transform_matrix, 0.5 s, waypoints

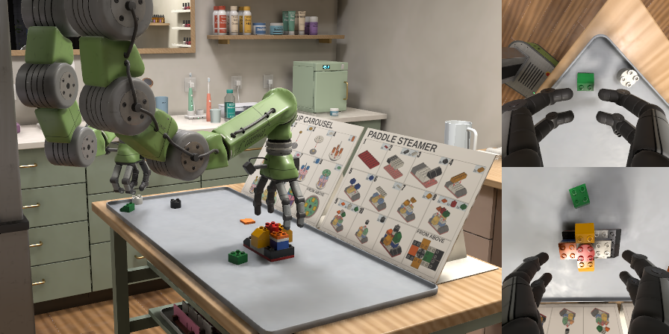R 508 -62 916, 0 0 -100, -1 100 0, 111, tips 18 -63 147, 18 63 147, -18 64 147, -18 -64 147. L 318 433 879, 1 -1 -100, 76 65 0, 32, tips 19 24 130, 18 -24 130, -18 -24 131, -18 24 131. Base. Camera -249 -1289 1348, 48 85 -21, 87 -49 0
right matrix: -1.000 -0.013 0.005 0.508 -0.013 1.000 -0.001 -0.062 -0.005 -0.001 -1.000 0.916; gripper: 0.111; thumb: 0.018 -0.063 0.147; index: 0.018 0.063 0.147; middle: -0.018 0.064 0.147; ring: -0.018 -0.064 0.147
left matrix: -0.653 0.758 0.005 0.318 0.758 0.653 -0.005 0.433 -0.007 0.000 -1.000 0.879; gripper: 0.032; thumb: 0.019 0.024 0.130; index: 0.018 -0.024 0.130; middle: -0.018 -0.024 0.131; ring: -0.018 0.024 0.131
base: 0.000 0.000 0.000

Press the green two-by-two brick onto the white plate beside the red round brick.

right matrix: -0.974 -0.227 -0.002 0.435 -0.227 0.974 -0.002 -0.066 0.002 -0.002 -1.000 0.925; gripper: 0.077; thumb: 0.018 -0.050 0.147; index: 0.018 0.041 0.146; middle: -0.018 0.042 0.147; ring: -0.018 -0.042 0.147
left matrix: -0.653 0.758 0.005 0.318 0.758 0.653 -0.005 0.432 -0.007 0.001 -1.000 0.879; thumb: 0.019 0.025 0.130; index: 0.018 -0.025 0.130
base: 0.000 0.001 0.000
